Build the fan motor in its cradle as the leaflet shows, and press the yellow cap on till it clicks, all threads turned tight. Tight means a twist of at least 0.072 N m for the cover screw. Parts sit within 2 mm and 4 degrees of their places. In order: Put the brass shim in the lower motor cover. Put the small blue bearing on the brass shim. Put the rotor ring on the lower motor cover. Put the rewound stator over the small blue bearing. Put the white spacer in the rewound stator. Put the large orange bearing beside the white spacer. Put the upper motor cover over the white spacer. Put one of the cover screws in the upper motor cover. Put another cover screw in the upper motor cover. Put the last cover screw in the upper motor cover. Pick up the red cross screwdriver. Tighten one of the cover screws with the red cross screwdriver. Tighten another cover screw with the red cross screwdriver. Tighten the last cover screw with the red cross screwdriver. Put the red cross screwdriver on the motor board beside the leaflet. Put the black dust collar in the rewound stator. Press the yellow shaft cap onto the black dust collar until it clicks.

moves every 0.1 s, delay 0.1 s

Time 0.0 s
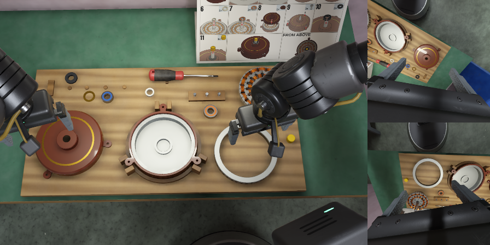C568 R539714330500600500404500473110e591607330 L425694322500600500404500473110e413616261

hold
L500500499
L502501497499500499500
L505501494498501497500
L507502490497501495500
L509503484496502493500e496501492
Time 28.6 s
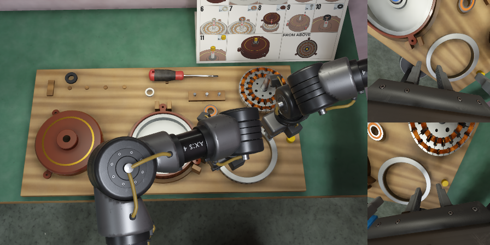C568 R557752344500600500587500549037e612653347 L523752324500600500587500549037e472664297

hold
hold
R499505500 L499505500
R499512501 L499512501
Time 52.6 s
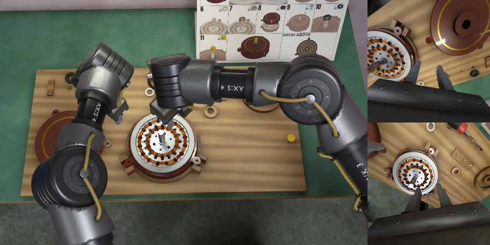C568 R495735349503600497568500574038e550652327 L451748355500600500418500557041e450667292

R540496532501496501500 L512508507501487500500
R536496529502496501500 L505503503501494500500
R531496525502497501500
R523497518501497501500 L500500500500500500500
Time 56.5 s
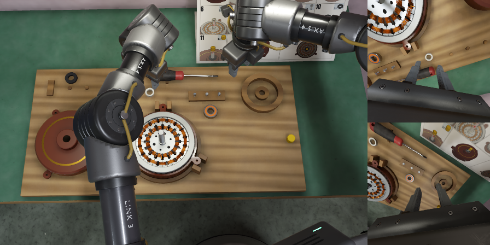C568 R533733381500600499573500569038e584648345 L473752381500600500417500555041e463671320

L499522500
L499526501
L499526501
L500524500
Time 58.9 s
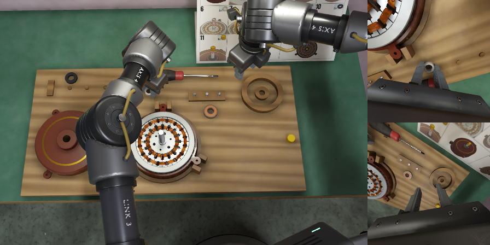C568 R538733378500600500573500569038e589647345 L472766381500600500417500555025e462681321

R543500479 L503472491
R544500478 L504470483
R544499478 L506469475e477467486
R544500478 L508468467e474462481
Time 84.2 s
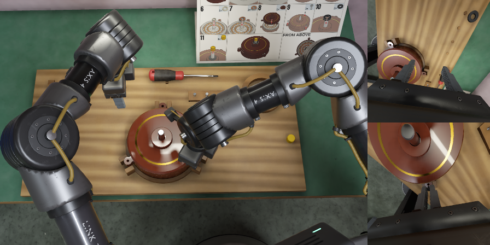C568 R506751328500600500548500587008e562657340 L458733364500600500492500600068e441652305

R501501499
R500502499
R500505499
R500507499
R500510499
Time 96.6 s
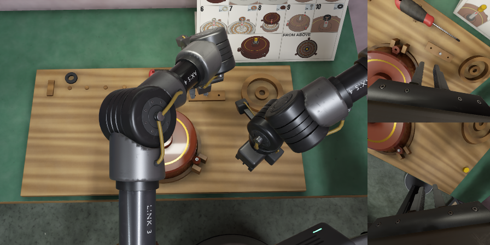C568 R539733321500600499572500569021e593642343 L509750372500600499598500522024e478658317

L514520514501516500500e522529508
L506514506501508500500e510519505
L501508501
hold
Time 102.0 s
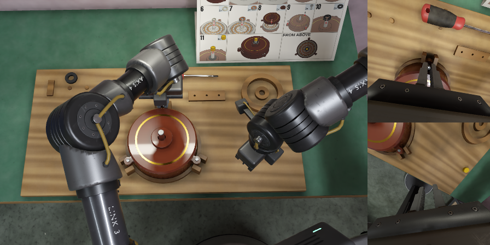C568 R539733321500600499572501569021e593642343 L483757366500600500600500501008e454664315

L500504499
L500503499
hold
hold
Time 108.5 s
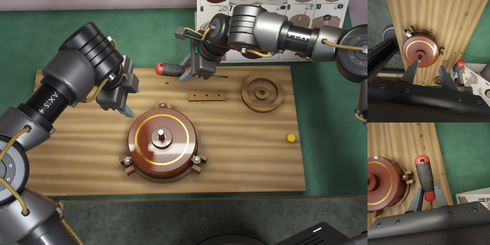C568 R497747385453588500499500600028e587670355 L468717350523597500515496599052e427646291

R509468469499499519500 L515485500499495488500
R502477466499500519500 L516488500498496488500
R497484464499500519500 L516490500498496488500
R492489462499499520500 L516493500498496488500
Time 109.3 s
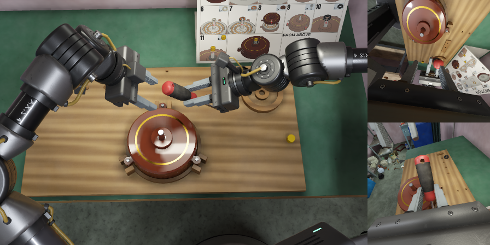C568 R498728357413550498498500600028e620682358 L481707350554584501501498600052e419654289

R497497486499500507500 L506498500499498496500
R498498494500500503500 L503499500500499498500
hold
R500500499
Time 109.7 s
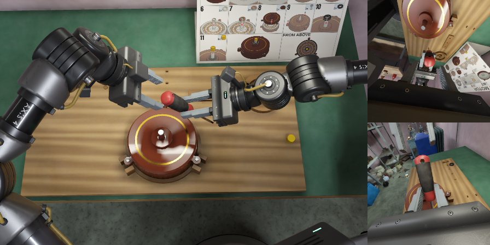C568 R496726350408539498498500600028e622688358 L484706350560580501498500600052e417657290

hold
hold
hold
L502503500
L505508500
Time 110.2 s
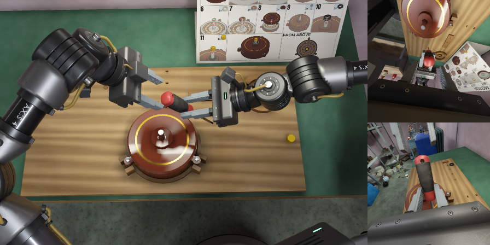C568 R496726350408539498498500600028e622688358 L484706350560580502498499600052e417657289

L510514499499500499500e500506503
L513519499e500510505
L515521500
L516521500
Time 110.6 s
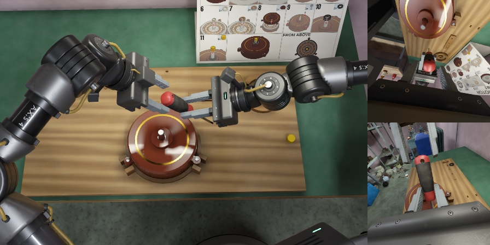C568 R496726350408539498498500600028e622688358 L488712350560580501499500600052e417660291

L515520500
L513517500
L509512500
L505507500
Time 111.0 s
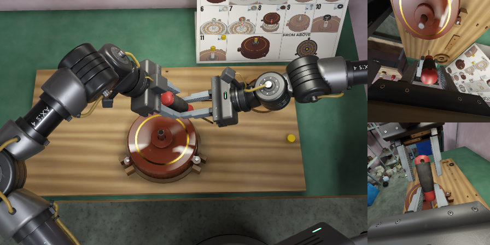C568 R496726350408539498498500600028e622688358 L494720350560580501498500600052e418666294

hold
hold
L501500499500500500460
L501500499500500500460
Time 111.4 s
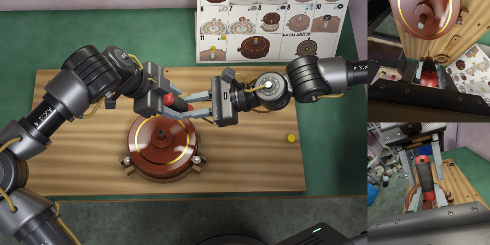C568 R496726350408539498498500600028e622688358 L495721350560580501498500600052e418667295

L500500500500500500460
L500499500500500500460
L500499500500500500465
hold
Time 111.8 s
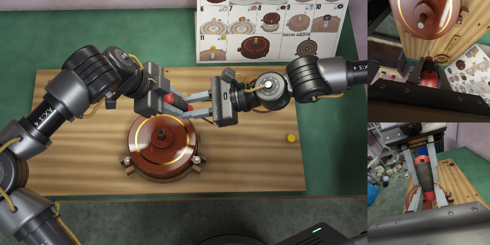C568 R496726350408539498498500600028e622688358 L495721350560580501498500600033e418667295

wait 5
L500499499
hold
hold
R500500500500500500518
hold
hold
hold
hold
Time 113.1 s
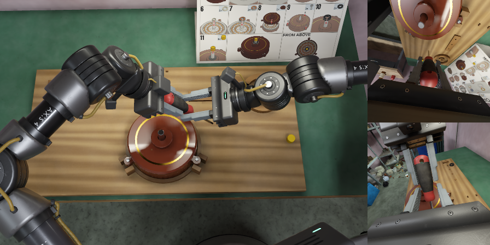C568 R496726350408539498498500600046e622688358 L495721350560580501498500600033e418667295

hold
R502499500
R505498500
R510496500
R517493500e517492496
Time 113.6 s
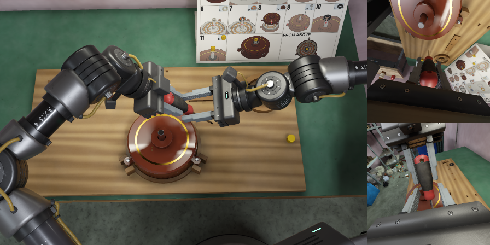C568 R497726350408539498498500600046e623688358 L495721350560580501498500600033e418667295

R522493502e522491494 L500499501499498502500
R522495504 L500497504496493504500
R519502507 L500495510491486507500
R513509512 L499492515486478510500
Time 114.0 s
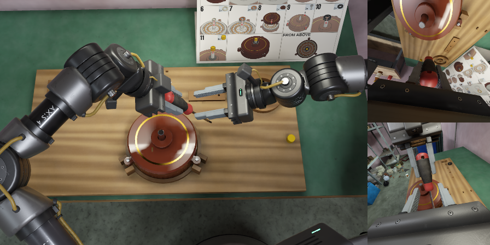C568 R505724351408539498498500600046e631686356 L495720351557582501492504600033e419666296

R508517516 L498492518483473513500
R504520518 L497492518483469514500e538474516
R503522518 L496494517484467515500e539471512
R503522518 L496495515487466514500e539471509
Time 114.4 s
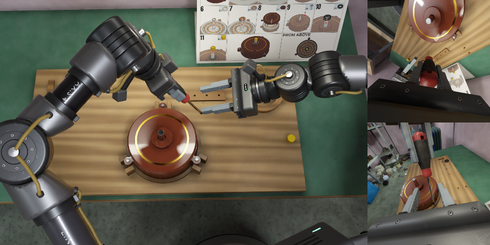C568 R508730358408539498498500600046e634690355 L494717358542591501453521586033e432658302

R502522517 L495496512488466514500e539472505
R502520516 L494497511490465513500e538476504
R502515513 L493498510491464513500e535481503
R501510508 L492500508493464512500e532486503
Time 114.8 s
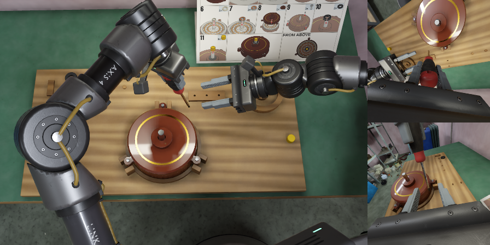C568 R509739365408539498498500600046e634695355 L492716363523597501415520549033e447647304

R500505504 L490500506494464511500e528490503
R500502501 L488501504496464511500e522495504
L487502503497465509500e517496503
L486504502498468508500e511499502
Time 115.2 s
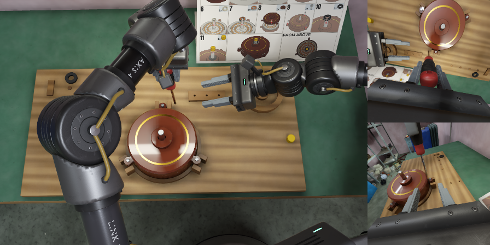C568 R510741366408539498498500600046e634697355 L488716366507600501400507500033e459643306

L487503501499474506500e506501502
L490502500500482504500e501502502
L494501499500489501500
hold
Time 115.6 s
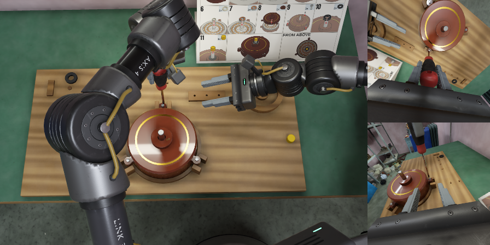C568 R510741366408539498498500600046e634697355 L483718366500600500405500467033e461643307

L499500500500499500500
L500500500
hold
hold
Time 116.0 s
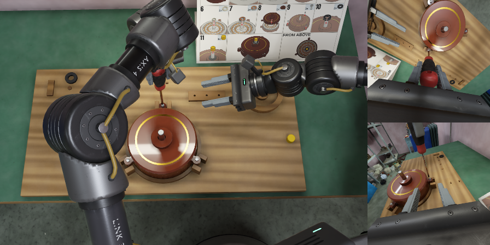C568 R510741366408539498498500600046e634697355 L483718366500600500406500465033e461643307

hold
L500502501
L500505502
L500507502
L500507501500504500500
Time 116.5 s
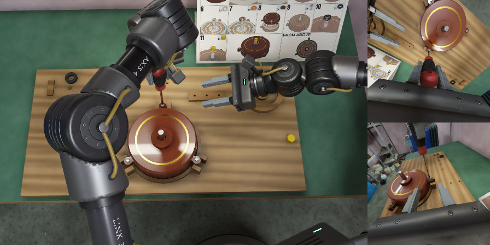C568 R510741366408539498498500600046e634697355 L483719367500600500406500465033e461644307

L501504500500522500500
L502501500500542500500
L502500500500553500500e506489494
L502500500500556500500
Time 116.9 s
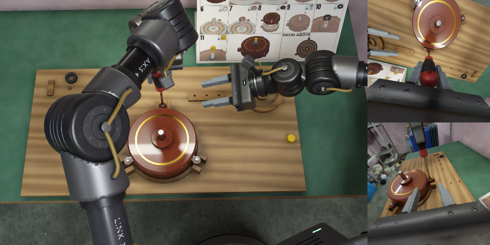C568 R510741366408539498498500600046e634697355 L483721367500600500400500503033e461643307

L502500500500556500500
L502500499500555500500e503496497
L502499499500556499500e500499499
L502499499500556499500e498500500
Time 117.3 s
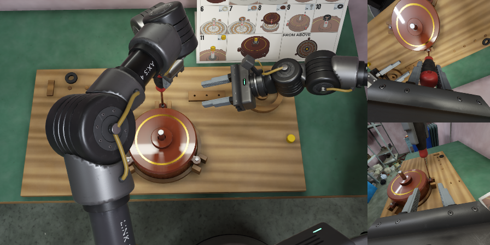C568 R510741366408539498498500600046e634697355 L483721367499600500431499573033e464640305

L501500499500555499500e498500500
L501500498500556499500e498499499
L501500498500556499500e497499499
L500500498500556500500e497500500
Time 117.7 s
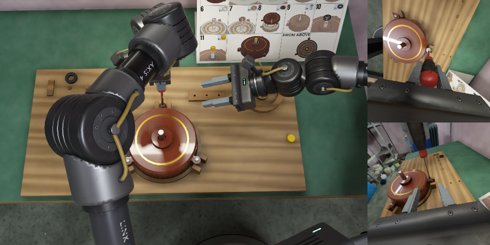C568 R510741366408539498498500600046e634697355 L484721366500600500502500600033e464640305

L499500499500556499500e497501500
L499500499500556499500e498501500
L499500500500556500500e499500500
L499500500500552500500e499501501
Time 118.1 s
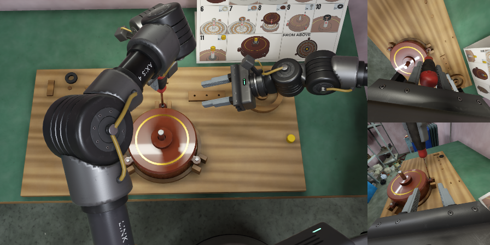C568 R510741366408539498498500600046e634697355 L483721366500600500573500568033e463640305

L499500500500534500500
hold
hold
hold
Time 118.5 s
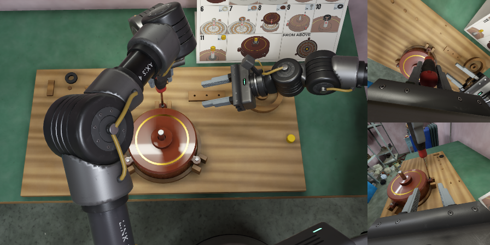C568 R510741366408539498498500600046e634697355 L483721366500600499594500535033e463640305

L499500500501523500500e499500500
L499500500501547500500e500498499
L499500501500558500500e500500500
L499500501500559500500e500501501
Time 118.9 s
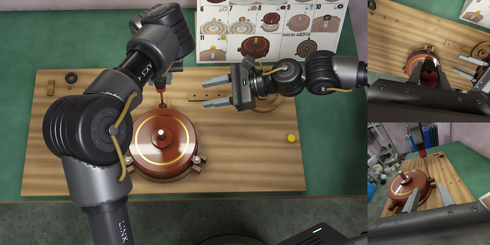C568 R510741366408539498498500600046e634697355 L483721366500600499600500495033e463639305

L499500502501560500500e499501501
L499500501501559499500e499499499
L500500501501560499500e499500500
L501500501501560500500e499501500
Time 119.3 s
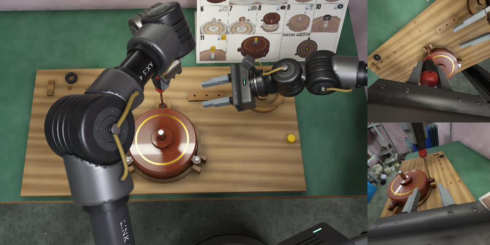C568 R510741366408539498498500600046e634697355 L482721366500600499563499423033e464640305

L501500501501560500500e498501501
L501500501500560499500e498500500
L501500501500559499500
L501500500500556499500
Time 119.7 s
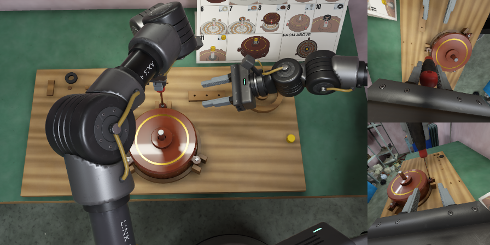C568 R510741366408539498498500600046e634697355 L482721366499600500485499401033e464640305

L501500500500537499500
L501500500500516499500
hold
hold
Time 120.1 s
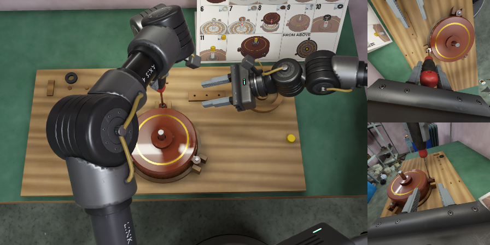C568 R510741366408539498498500600046e634697355 L483721366499600500444499417033e465637304

hold
L501496500
L501493500500495499500
L501493499500475499500
L500496498500454500500
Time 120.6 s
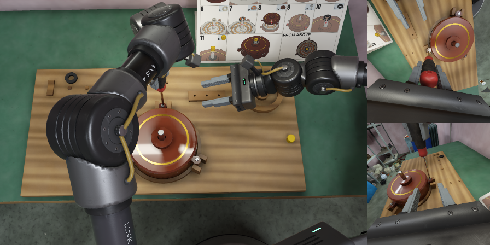C568 R510741366408539498498500600046e634697355 L483720367499600500445500417033e466637303

L499499498500442500500
L499500499500438500500
L500500499500438500500
L501500498500438500500e496508505
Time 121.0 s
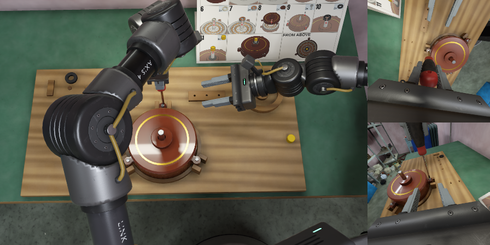C568 R510741366408539498498500600046e634697355 L483719366500600500516500401033e462640305

L501500498500438500500e498502501
L501500499500438500500e501499500
L502499499500439500500e501500500
L502500499500439500500e501500500
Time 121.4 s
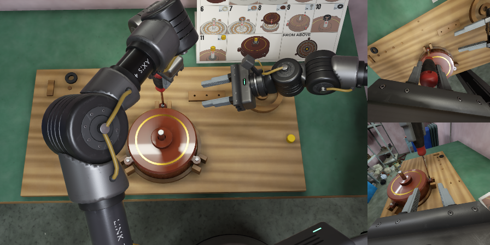C568 R510741366408539498498500600046e634697355 L483719366500600500586500449033e461642306

L502500500500439500500e500500501
L501499500500438500500e501500501
L501499501500437500500e501500500
L501500501500438500500e501501500
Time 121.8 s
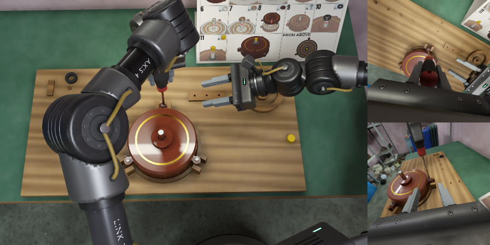C568 R510741366408539498498500600046e634697355 L484719366500600500595500532033e461642306

L501500501500438500500e501500501
L501500501500438500500e501500501
L500499501500439500500e502500500
L500500501500438500500e502500500
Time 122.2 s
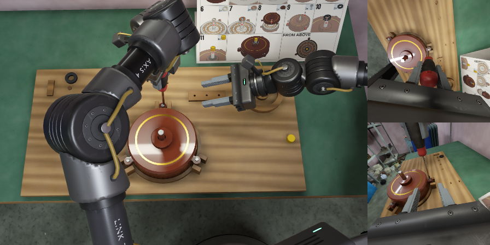C568 R510741366408539498498500600046e634697355 L484719366500600500537500593033e461642307

L500500501500438500500e501501501
L500499501500439500500e501501501
L499500501500438500500e501500500
L499500500500442500500e501500500
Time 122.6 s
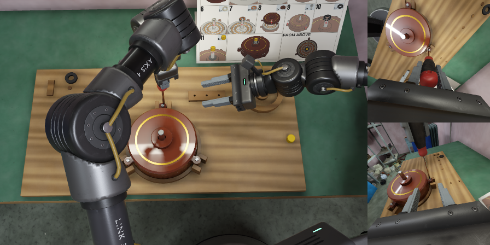C568 R510741366408539498498500600046e634697355 L484719367500600500452500588033e462643307

L499499500500462500500
hold
hold
L500500499500500500500
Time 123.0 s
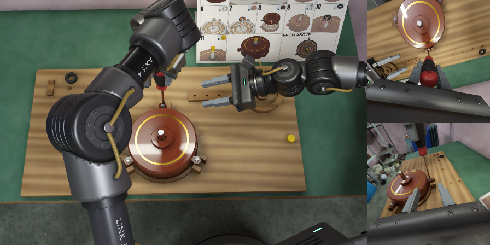C568 R510741366408539498498500600046e634697355 L484719367500600500413500550033e462643307

hold
hold
L499501500
L497502500
L498504500
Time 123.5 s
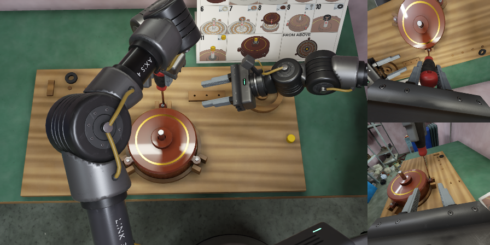C568 R510741366408539498498500600046e634697355 L484719367500600500413500550033e462643307

L499505499500503500500
L501504499500524500500
L501502499500546500500e504490495
L501501499500559500500
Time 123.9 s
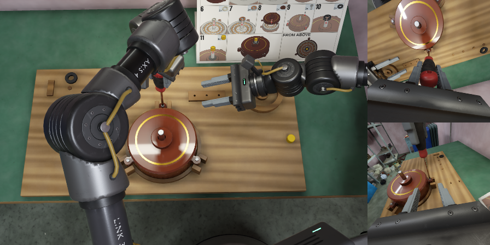C568 R510741366408539498498500600046e634697355 L483721367500600501420500560033e461643307

L501501499500562500500
L500501499500561500500e501498499
L500501499500561500500e499502501
L499501499500562500500e498502501
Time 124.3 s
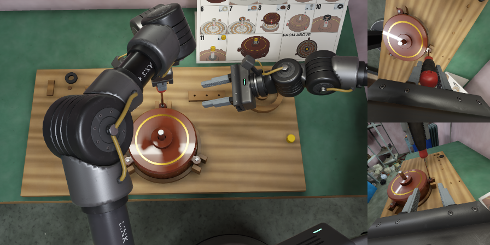C568 R510741366408539498498500600046e634697355 L483721366500600501491499600033e463639305

L499501500500562500500e500500500
L498501500500563500500e500500501
L499501501500562500500e500501501
L499501501500561500500e499502501
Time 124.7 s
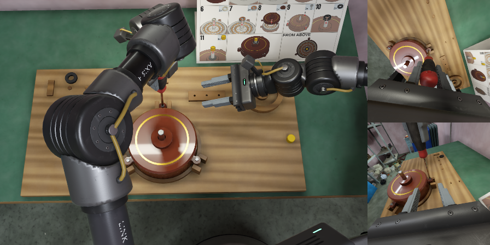C568 R510741366408539498498500600046e634697355 L483721366500600500571500571033e463640305

L499501501501562500500e499501501
L500501501501562500500e498501500
L500501501501562500500
L500501501501562499500e499499499
